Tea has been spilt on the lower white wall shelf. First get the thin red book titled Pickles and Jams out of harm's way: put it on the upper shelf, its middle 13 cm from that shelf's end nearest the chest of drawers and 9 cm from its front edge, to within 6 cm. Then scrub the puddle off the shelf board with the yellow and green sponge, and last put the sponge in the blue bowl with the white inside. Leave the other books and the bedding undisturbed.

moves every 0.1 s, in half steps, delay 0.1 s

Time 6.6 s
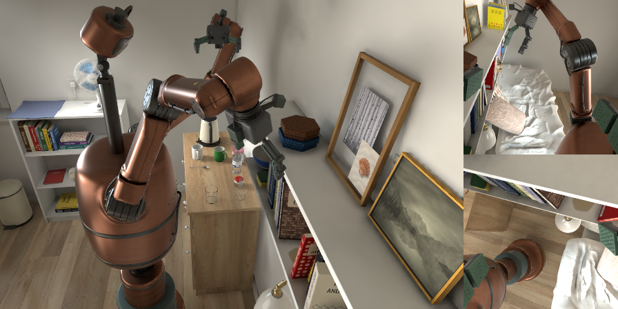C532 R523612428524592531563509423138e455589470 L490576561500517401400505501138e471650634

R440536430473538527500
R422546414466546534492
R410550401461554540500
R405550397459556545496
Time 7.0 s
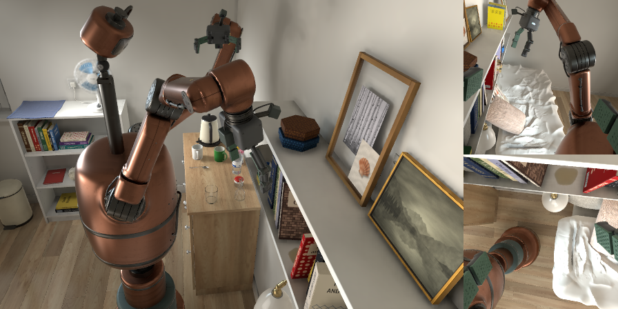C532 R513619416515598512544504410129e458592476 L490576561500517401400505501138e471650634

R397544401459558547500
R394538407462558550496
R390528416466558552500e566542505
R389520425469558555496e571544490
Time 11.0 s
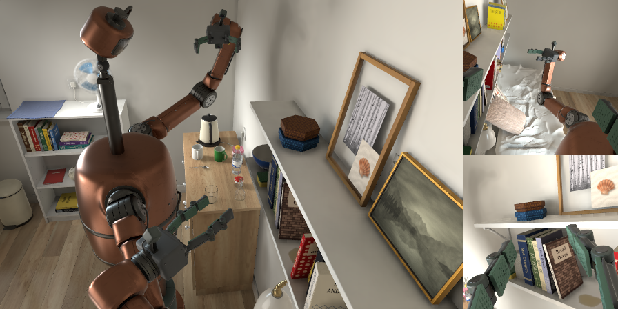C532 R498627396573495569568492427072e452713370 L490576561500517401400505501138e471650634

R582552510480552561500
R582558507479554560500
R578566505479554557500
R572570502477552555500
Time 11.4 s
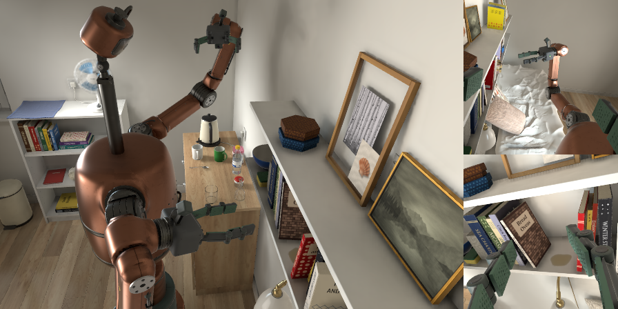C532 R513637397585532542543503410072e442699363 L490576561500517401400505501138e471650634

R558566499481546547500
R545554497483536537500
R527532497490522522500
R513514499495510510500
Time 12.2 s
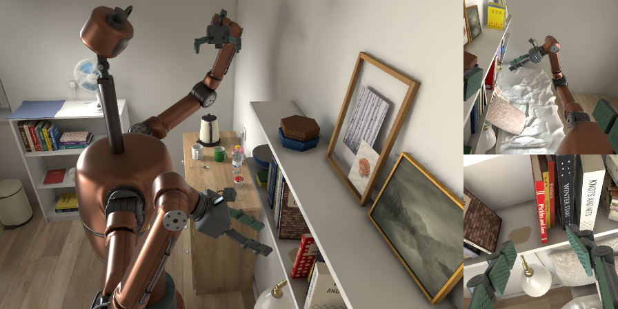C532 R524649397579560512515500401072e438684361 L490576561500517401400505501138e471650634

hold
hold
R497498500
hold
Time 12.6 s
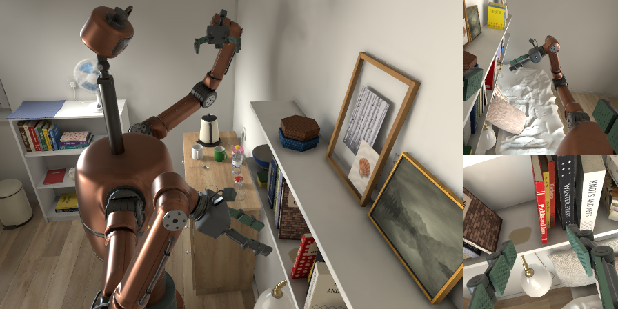C532 R524649397579560512515500401072e438684361 L490576561500517401400505501138e471650634

hold
hold
R521512503504502502490
R544524504510502505475
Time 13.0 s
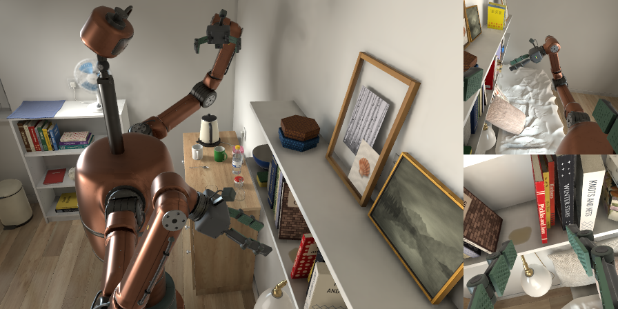C532 R524649397579560512515500401072e438684361 L490576561500517401400505501138e471650634

R571540504515504508500
R585550504517504509471
R589554506517504509500
R583554509514504506486e517500504
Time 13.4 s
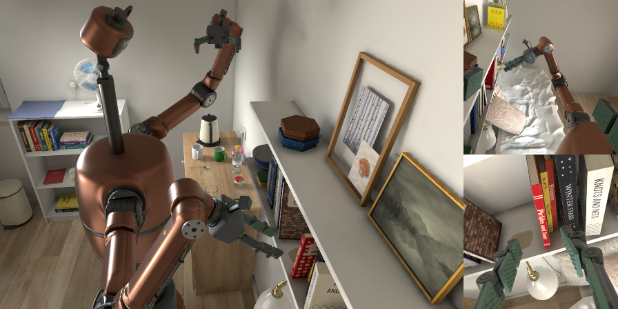C532 R535655397576563516513509401048e439682361 L490576561500517401400505501138e471650634

R570548509
R560546510506502500500
R552542513
R546538512
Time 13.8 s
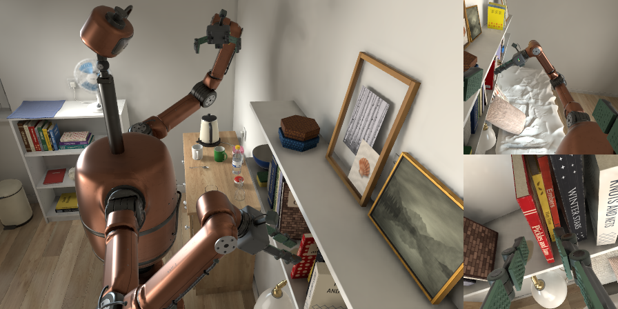C532 R548664399575564518511515402038e442682362 L490576561500517401400505501138e471650634

R529524509
hold
hold
R499500501
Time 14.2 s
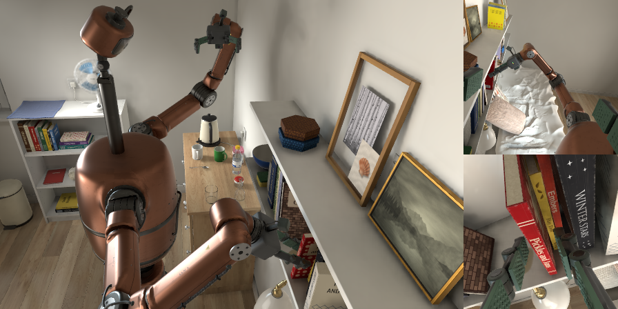C532 R553668400575564518511515402038e443682362 L490576561500517401400505501138e471650634

hold
R500500500500500500462
hold
hold
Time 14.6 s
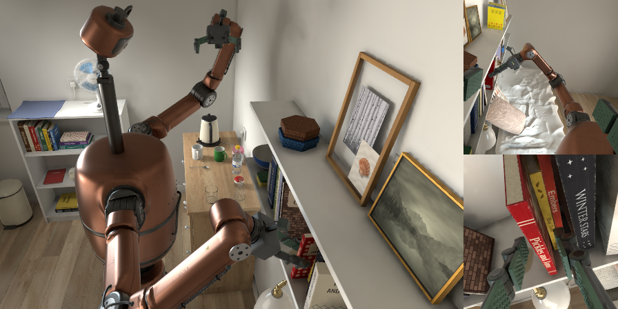C532 R553668400575564518511515402037e443683362 L490576561500517401400505501138e471650634

hold
hold
hold
hold
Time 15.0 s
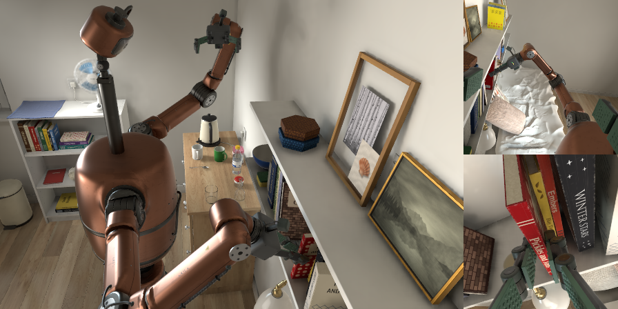C532 R553668400575564518511515402014e443683362 L490576561500517401400505501138e471650634

hold
R496498501
R476494500
R449488500
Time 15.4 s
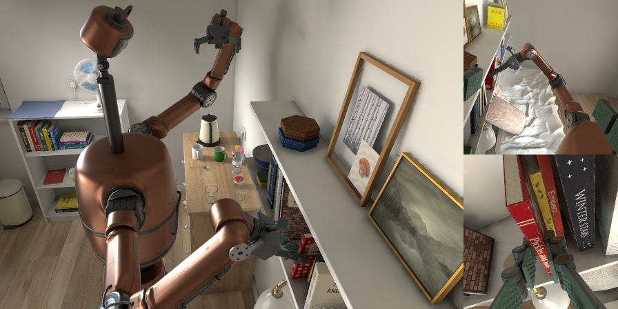C532 R553668400575564518511515402014e442683362 L490576561500517401400505501138e471650634

R412484498
R384484494
R365488490
R360490491504496502500
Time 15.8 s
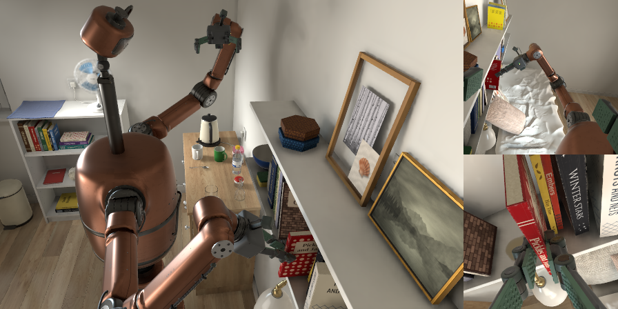C532 R538666400575564518511515402014e438692361 L490576561500517401400505501138e471650634

R374492503514490506500e473548500
R393494519524484511500e465530497
R422496533532480514500e473518497
R444496540536478516500
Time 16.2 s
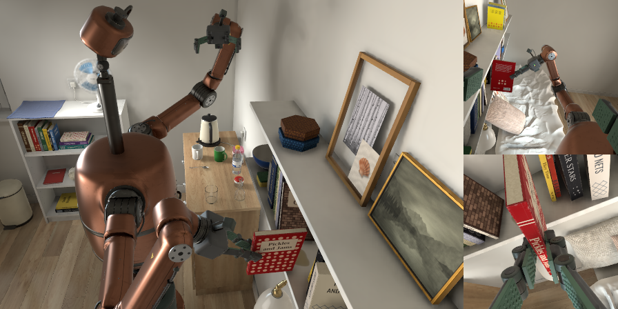C532 R517665400571564528516524404014e432699361 L490576561500517401400505501138e471650634

R462496542539476516500
R472496544539476516500
R475498544540476515500
R475498544539476513500
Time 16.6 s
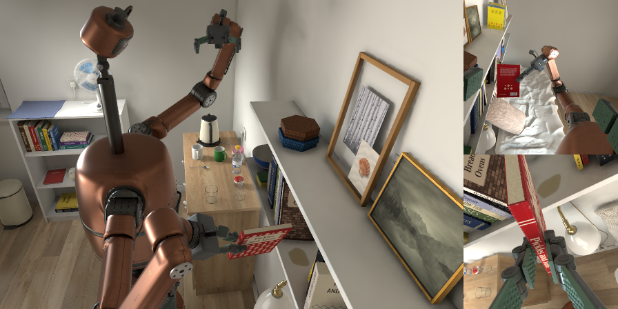C532 R510665408559562551525546415014e433702361 L490576561500517401400505501138e471650634

R475496544539476513500
R475496544537476515500
R476496548539476516500
R475496553539476516500
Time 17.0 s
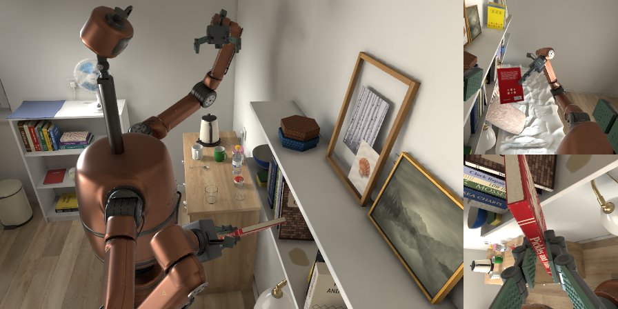C532 R506665415545553572531567432014e436708363 L490576561500517401400505501138e471650634

R474492561539476516500
R472490568537476517500
R472484585536476519500
R472482601534476520500
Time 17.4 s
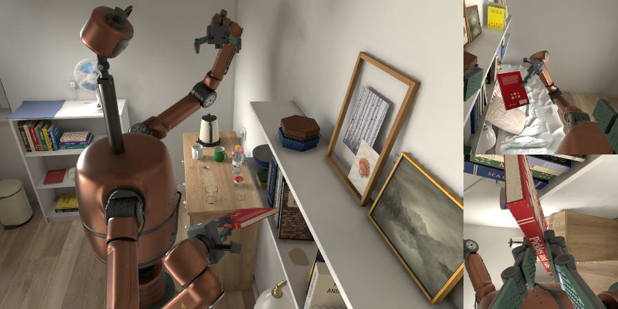C532 R502664426529538588531583454014e439714366 L490576561500517401400505501138e471650634

R474476618530476521500
R475474628527478521500
R475470636523478520500
R475468636520480519500e556504520
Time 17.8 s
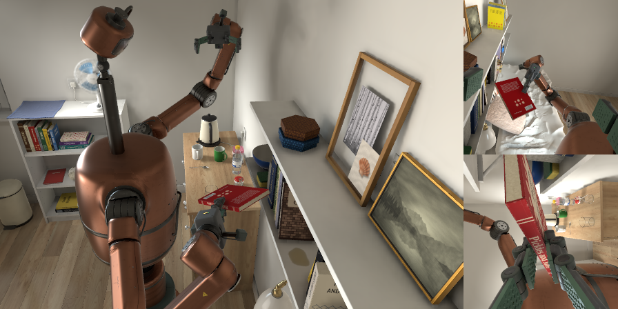C532 R498660446511525596525593473014e445716368 L490576561500517401400505501138e471650634

R476460635519484518500e568500525
R478452631519488518500e571490525
R479438626518494514500
R478426619516500512500
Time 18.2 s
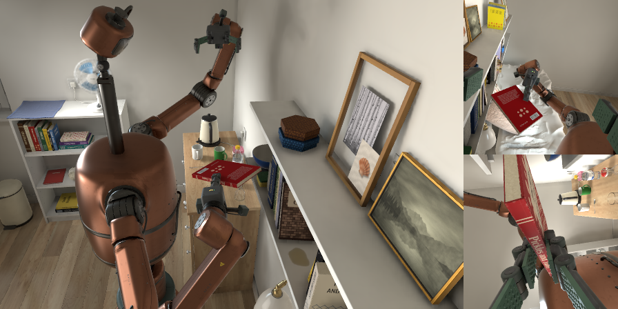C532 R494653469499515599516598485014e457714372 L490576561500517401400505501138e471650634

R479412611512506511500
R479404602511512509500
R482398597510516508500
R487398596511518506500
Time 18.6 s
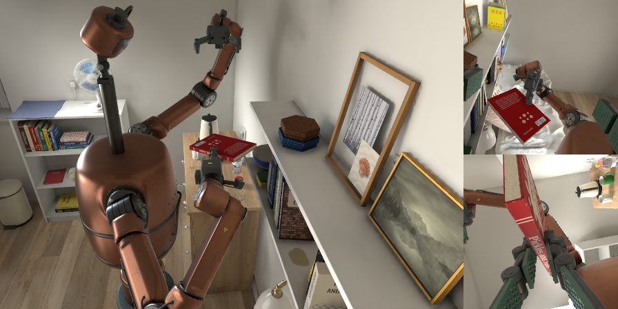C532 R490639488501509600508599491014e465696371 L490576561500517401400505501138e471650634

R501408591510522505500
R515424586510526505500
R531442577508532503500e487364506
R543458566507534502500e491384511
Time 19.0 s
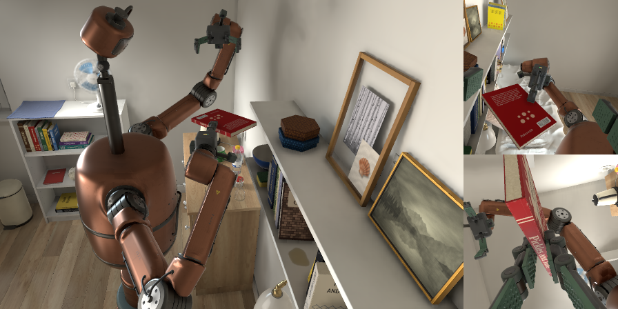C532 R491624504514505599503600495014e465671371 L490576561500517401400505501138e471650634

R551472556506534500500e499400520
R558482553504536502500e510410526
R567488553504538502500e529420538
R572492553504540502500e543424550
